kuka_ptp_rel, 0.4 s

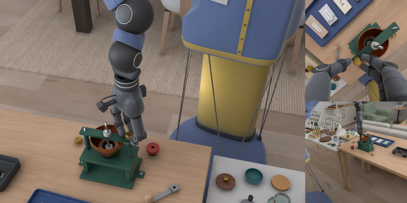R joints 132 21 -138 110 -49 27 -61, 729 -118 184, -1 0 -100, -59 -81 0, 25, tips 0 -24 177, 15 23 178, -15 23 178. Torso joints 583. Camera 1332 227 925, -68 -31 -67, -41 91 0

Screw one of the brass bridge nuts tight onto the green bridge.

PTP_REL {A1 3.18, A2 -3.32, A3 -5.26, A4 0.73, A5 6.30, A6 1.47, A7 -40.74}
GRIP(25.1)
SET_torso({t1 -1.5})
